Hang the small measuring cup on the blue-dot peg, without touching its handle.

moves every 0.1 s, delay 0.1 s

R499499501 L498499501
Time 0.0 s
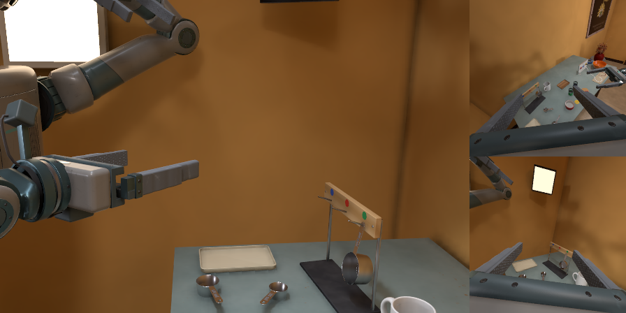C514 R471541409554507584584497446128e391605330 L455484502574550455448500415128e457491584

R502502505501500503500
R507507511501501507500
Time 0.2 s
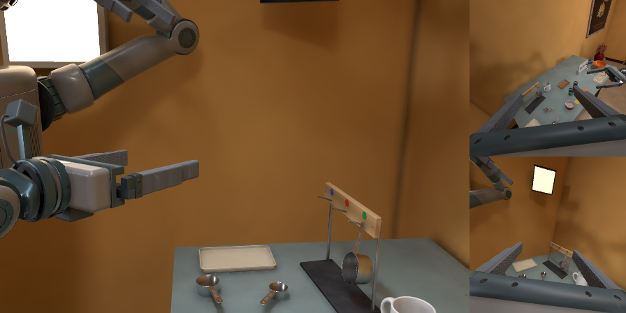C514 R471541409554507584584497446128e391605330 L455484502574550455448500415128e457491584

R513514519503501514500
R519520527504502521500 L499500501
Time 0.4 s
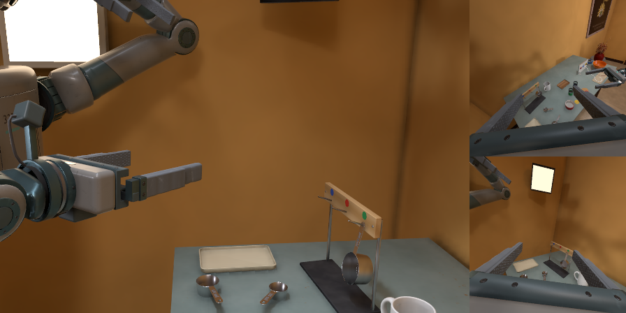C514 R473542410554509584584501446128e392604330 L454484502574550455448500415128e457491584

R525526534506504529500
R528530538507505535500
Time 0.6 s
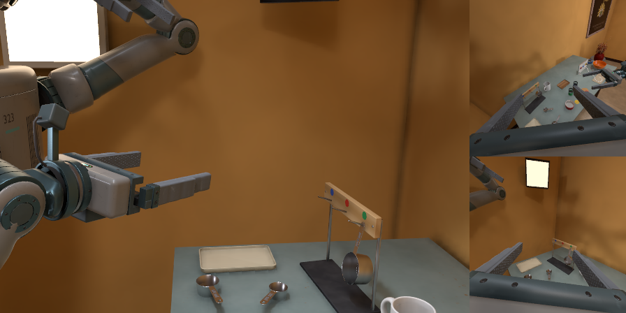C514 R476545415553513584583513446128e394602328 L455484502574550455448500415128e457491584

R530532540508507540500e547478496
R529532539509509542500e554483506
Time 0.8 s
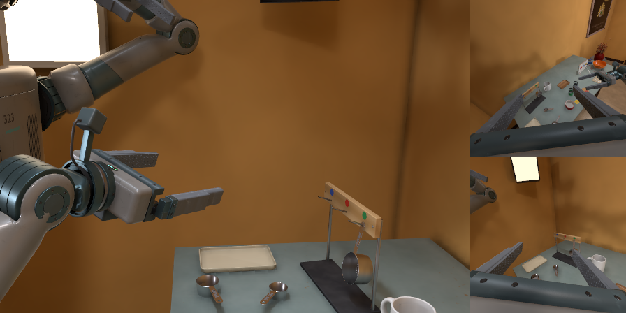C514 R481550421552519583577531444128e399598326 L455484502574550455448500415128e457491584

R528531538508511543500e559490516
R527530537508513543500
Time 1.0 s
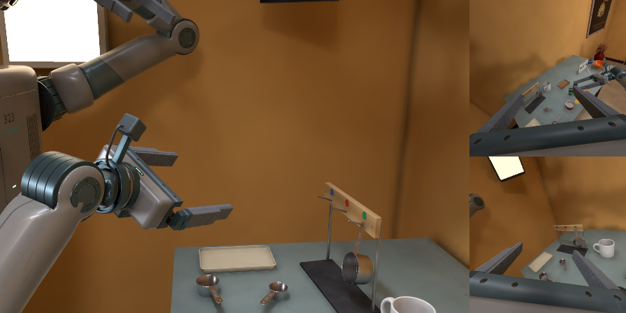C514 R485554425551525582568546444128e407595326 L455484502574550455448500415128e457491584

R526529535507515542500
R525528535507516542500
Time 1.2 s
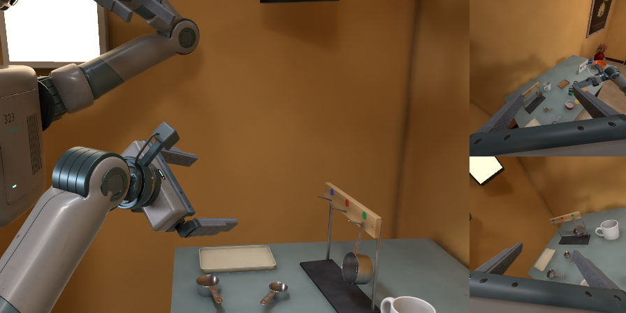C514 R490560431549533581552564443128e417594329 L455484502574550455448500415128e457490584

R525527534506518541500
R524526533506519541500
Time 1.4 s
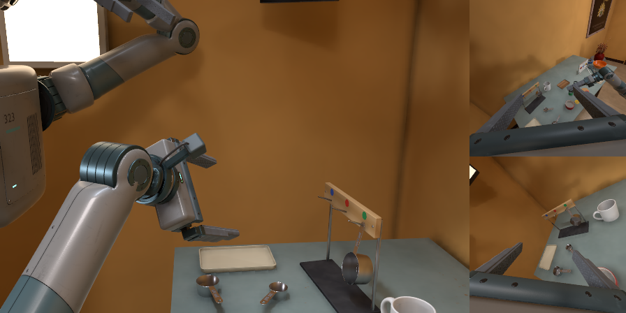C514 R495566438546543578524578443128e426594334 L455484502574550455448500415128e457490584

R523526532505520540500
R523526532504522539500
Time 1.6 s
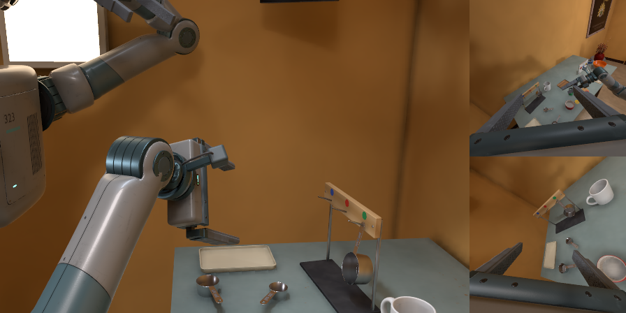C514 R498569442544548576506582444128e434595340 L455484502574550455448500415128e457490584

R523527531504523538500 L498499500
R522527531503525537460
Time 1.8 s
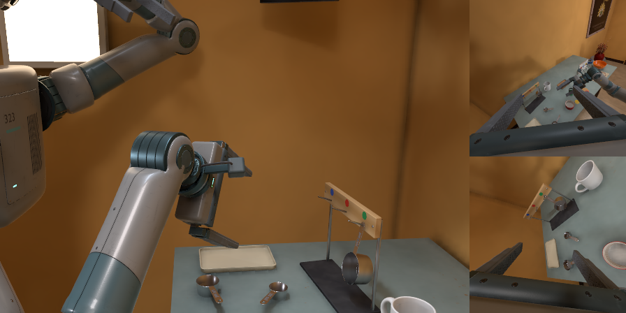C514 R503574448540557571475582448128e442595347 L455484502574550455448500415128e457490584

R522528530502527536460
R522529530502528535460
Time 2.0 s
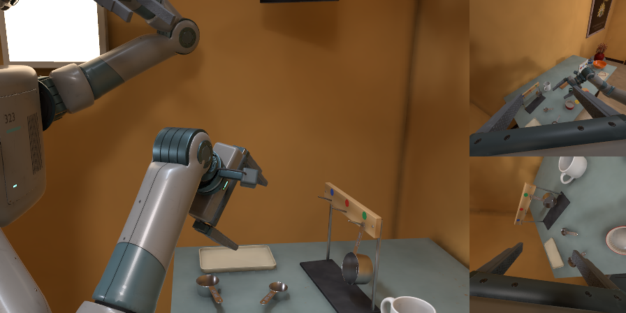C514 R507579453537564567452575455110e449595355 L455484502574550455448500415128e457490584

R521531530501529534478
R521533530500530534500
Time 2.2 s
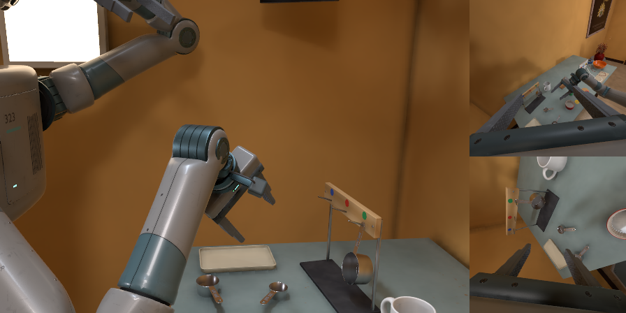C514 R511584458534570563432564465074e454596363 L455484502574550455448500415128e457490584

R520536529500531533500
R520539529499532531500
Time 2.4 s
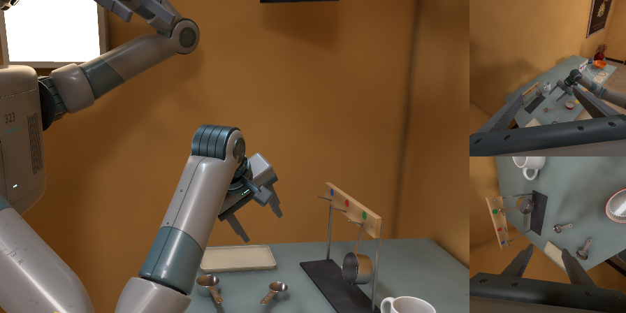C514 R515589463530576558416550478073e458596371 L455484502574550455448500415128e457490584

R518544527498533529500
R516547525497533527500
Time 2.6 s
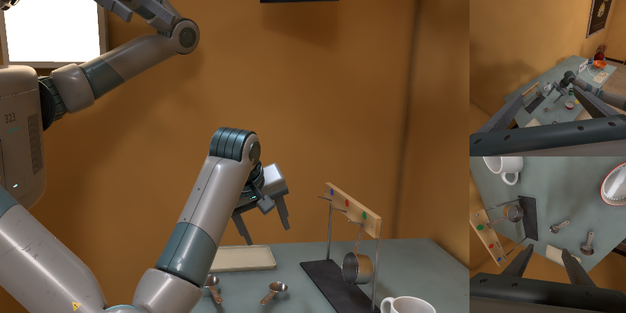C514 R518596467525581553406534493073e461597379 L455484502574550455448500415128e457490584

R513549522496532524500
R509549517496528521500
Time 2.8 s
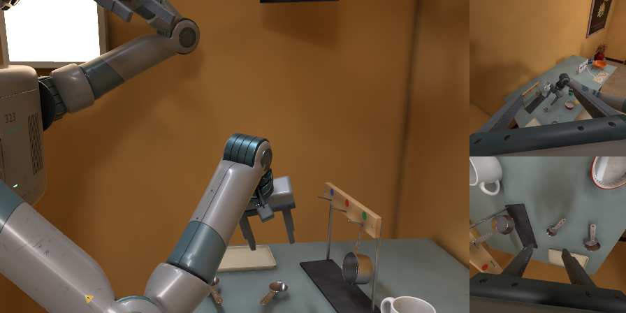C514 R521602470523584549403522506073e463598387 L455484502574550455448500415128e457490584

R506545513497523516500
R503540509498517512500
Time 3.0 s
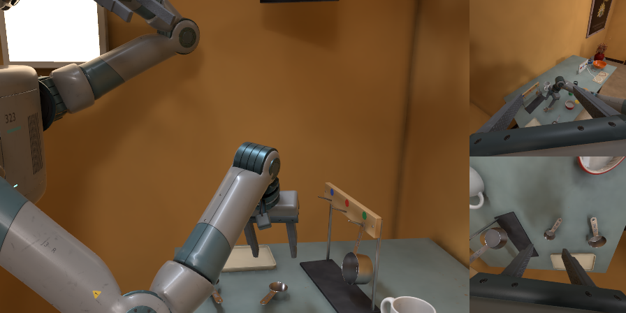C514 R523612474518589543404508525073e463600393 L455484503574550455448500415128e457490584

R502533506498511507500
R501527504
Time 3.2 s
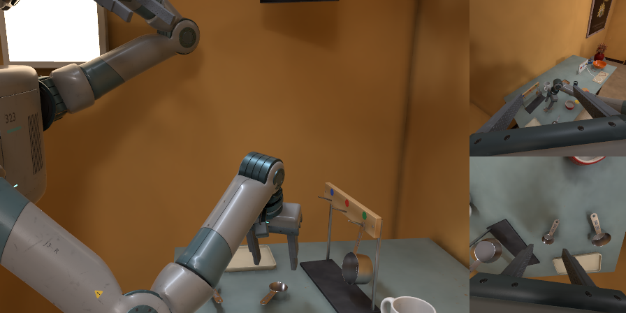C514 R524618476516590540406502534073e462601397 L455484503574550455448500415128e457490584

R501518503
R500510501500501500500
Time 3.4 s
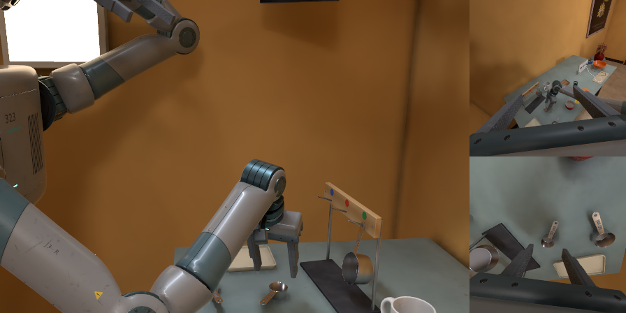C514 R524623477515591539407500537073e461603399 L455484502574550455448500415128e457490584

hold
hold
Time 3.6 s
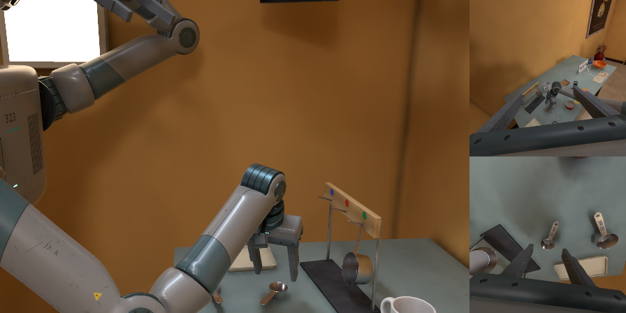C514 R524624477516591539407500537073e460604399 L455484502574550455448500415128e457490584

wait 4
R498498499
hold
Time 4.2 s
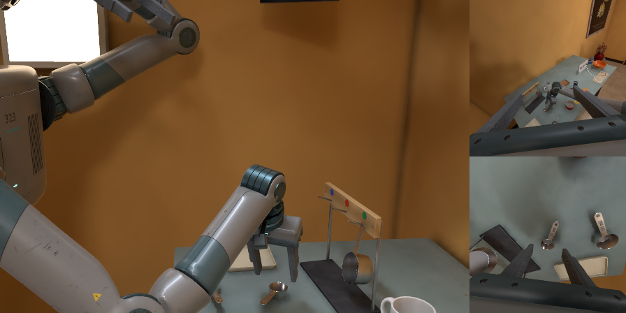C514 R524625477516591539407500537073e460604399 L455484502574550455448500415128e457490584

hold
hold
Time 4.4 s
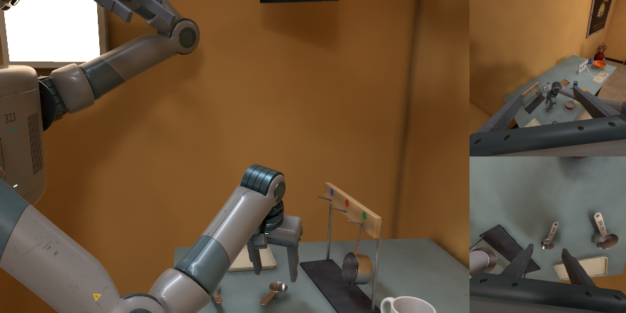C514 R524624477516591539407500537073e460604399 L455484502574550455448500415128e457490584

R499500499
R501506501
R502514504
